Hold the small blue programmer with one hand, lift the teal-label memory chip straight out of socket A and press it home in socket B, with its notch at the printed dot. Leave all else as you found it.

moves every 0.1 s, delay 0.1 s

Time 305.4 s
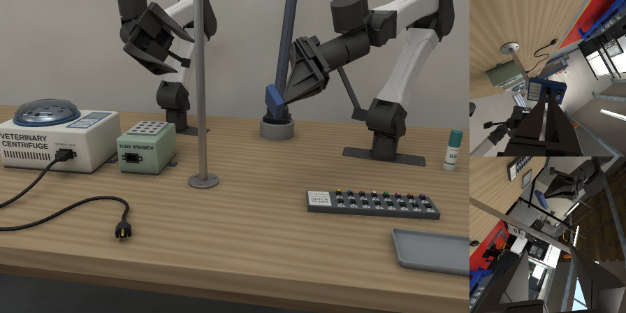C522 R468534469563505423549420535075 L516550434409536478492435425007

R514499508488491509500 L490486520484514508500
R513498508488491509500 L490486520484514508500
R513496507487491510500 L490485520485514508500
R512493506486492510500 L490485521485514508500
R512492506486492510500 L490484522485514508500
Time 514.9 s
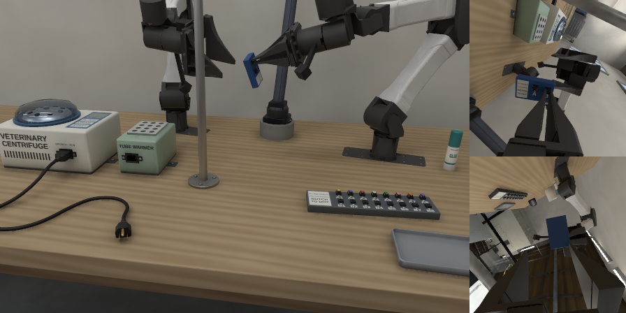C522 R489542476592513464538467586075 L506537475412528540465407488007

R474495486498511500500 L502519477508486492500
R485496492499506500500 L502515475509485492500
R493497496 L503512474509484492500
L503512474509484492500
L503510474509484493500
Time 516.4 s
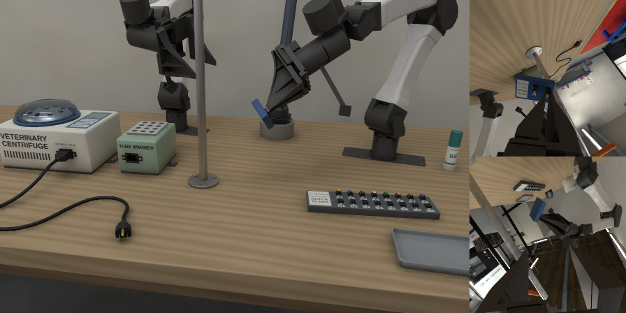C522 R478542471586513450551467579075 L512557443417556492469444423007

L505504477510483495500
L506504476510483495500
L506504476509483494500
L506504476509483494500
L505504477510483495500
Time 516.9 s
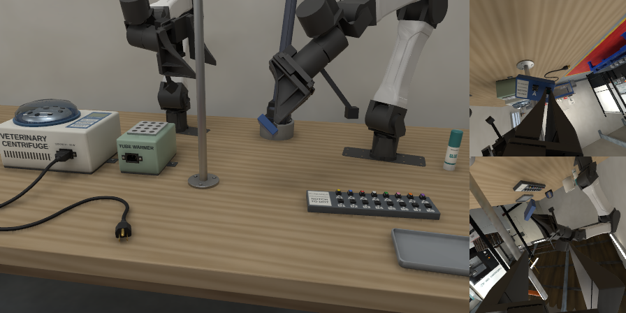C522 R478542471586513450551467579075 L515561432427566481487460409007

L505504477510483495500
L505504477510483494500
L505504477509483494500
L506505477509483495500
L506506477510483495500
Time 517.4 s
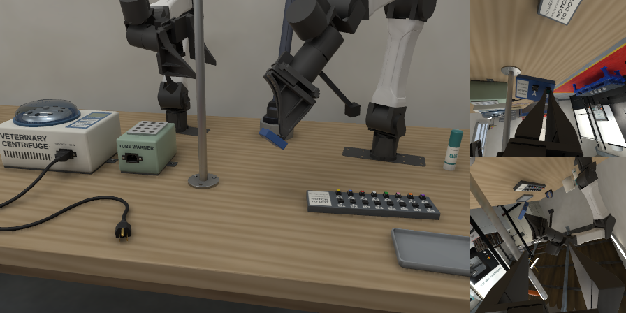C522 R478542471586513450551467579075 L517564423441577475510476403007

L506506477510483494500
L506506477510483494500
L507507477509483494500
L507509477509483493500
L507510478510483493500
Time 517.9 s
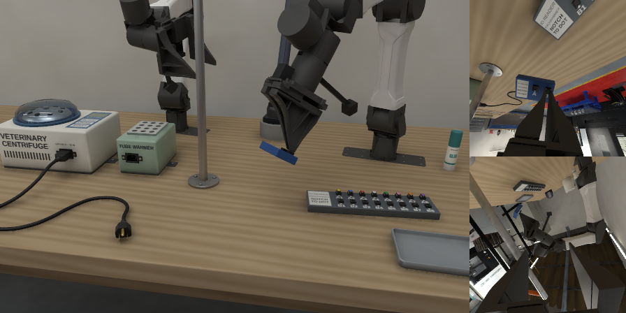C522 R478542471586513450551467579075 L520568413456586475534490407007

L507510478510483493500
L508511479510483493500
L509513479509483493500
L510514480509483493500
L511515481510483493500
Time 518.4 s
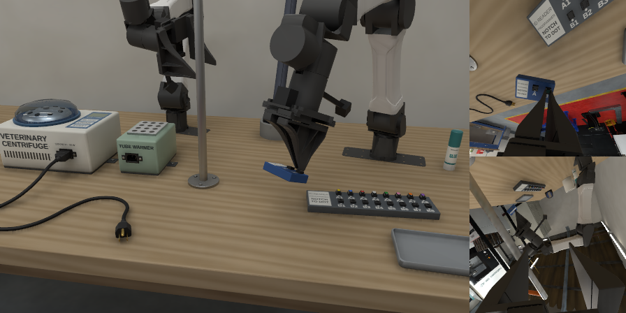C522 R478542471586513450551467579075 L523573403474594480557499418007

L511516482510484493500
L512518483510484492500
L512520485510485492500
L512521487509486492500
L510522491509489493500
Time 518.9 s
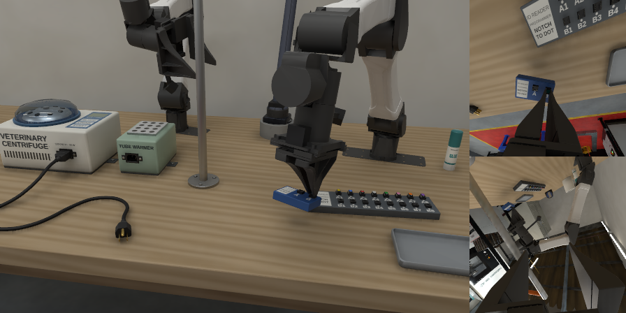C522 R478542471586513450551467579075 L528581396489599492576503436007

L507523494508492494500
L504522496506496496500
L503520497504498497500
L502517498
L501515498501499498500
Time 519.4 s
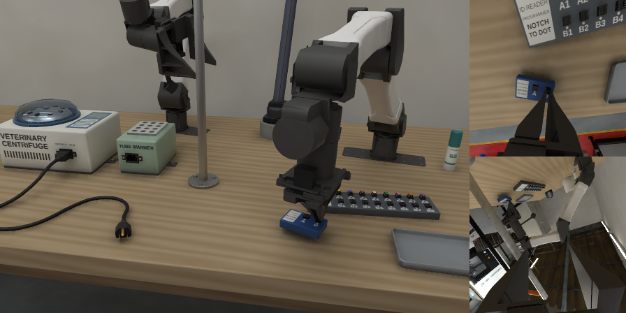C522 R478542471586513450551467579075 L531590393498600502583503444007

hold
L502508499500499499500
hold
hold
hold
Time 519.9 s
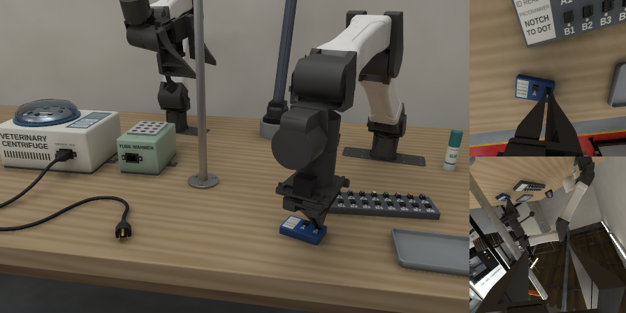C522 R478542471586513450551467579075 L530593393498600502583503444007

L501503499500499500517
L500500500500500500500
L500500500
hold
L500500499
L499498499
L500493498498500501500
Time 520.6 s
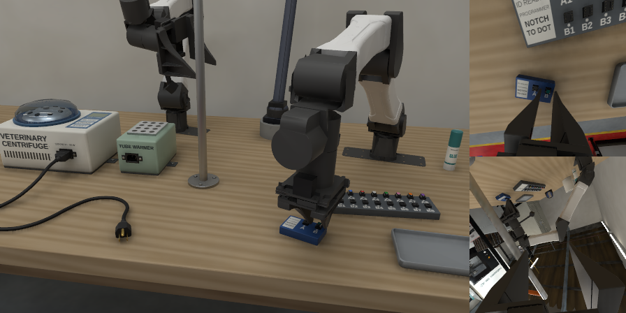C522 R478542471586513450551467579075 L530593393498600502583503444024

L500487498496500503505
L499481499495500504500
L500474501493500505516
L501470502490500507500
L503468505489500508520
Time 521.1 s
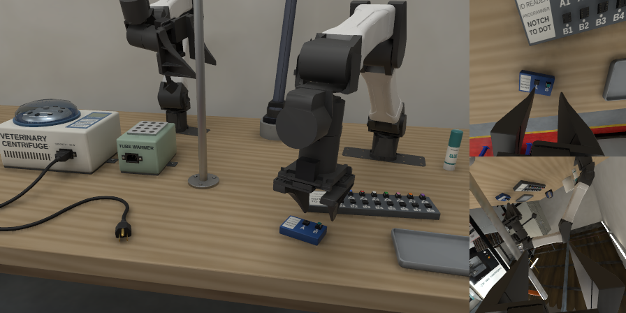C522 R478542471586513450551467579075 L530587393494600496583503444045

L504467506487500509500
L505468506486500509509
L506470508487500509500
L506473507488500509500
L505478506490500507500
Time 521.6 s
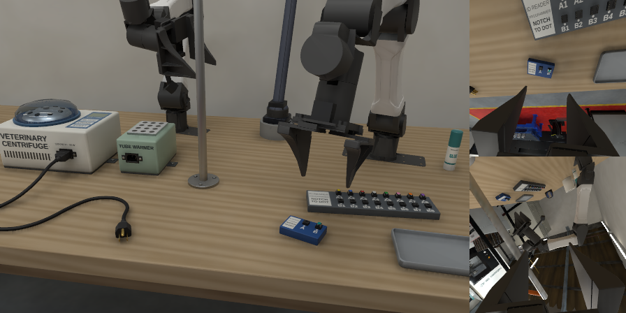C522 R478542471586513450551467579075 L532572396480595475582503443074

L504483505492500505500
L502489503495500503500
hold
hold
hold
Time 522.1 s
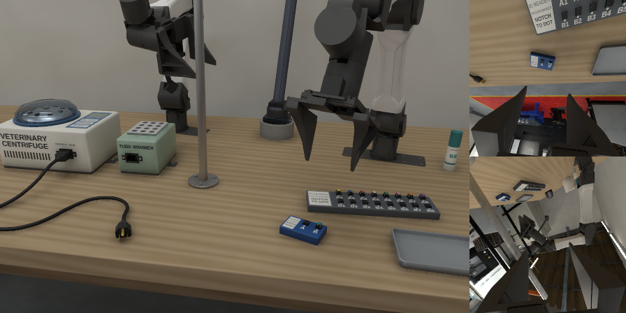C522 R478542471586513450551467579075 L533567397475591467582503443074

hold
hold
hold
hold
hold
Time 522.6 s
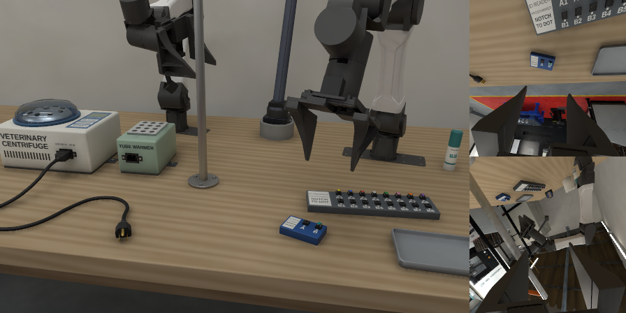C522 R478542471586513450551467579075 L533567397474591467582503443074

hold
hold
hold
hold
hold
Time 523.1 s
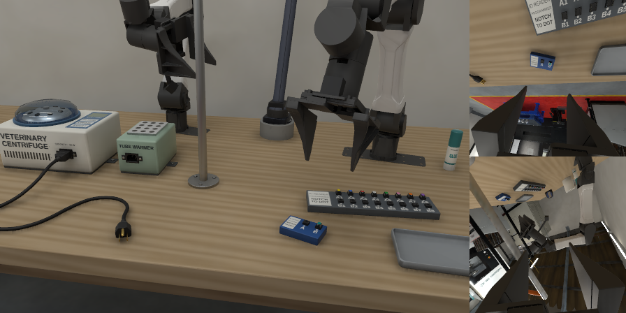C522 R478542471586513450552467579075 L533567397474591467582503443074

done
